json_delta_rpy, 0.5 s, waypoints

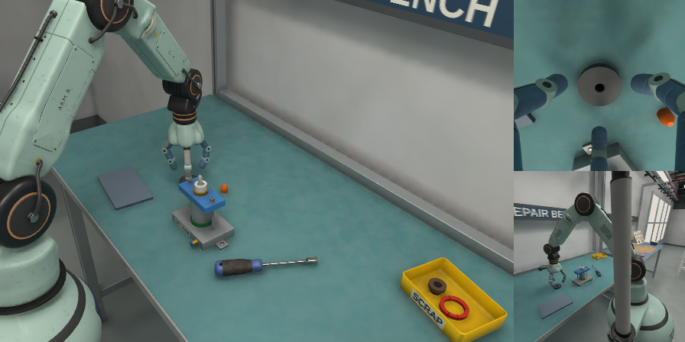R 443 172 908, 0 0 -100, 46 -89 0, 69, tips 0 -43 146, 37 21 146, -37 21 146. Base. Camera -123 -710 1591, 57 61 -55, 74 -67 3

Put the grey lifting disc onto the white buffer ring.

{"arm": {"position": {"x": 0.2, "y": -0.5, "z": -32.6}, "rotation": {"roll": 0.0, "pitch": -0.1, "yaw": 0.0}, "thumb": {"thumb_x": 0.0, "thumb_y": -0.3, "thumb_z": -0.1}, "index": {"index_x": 0.8, "index_y": 0.4, "index_z": -0.2}, "middle": {"middle_x": -0.8, "middle_y": 0.9, "middle_z": -0.2}}}
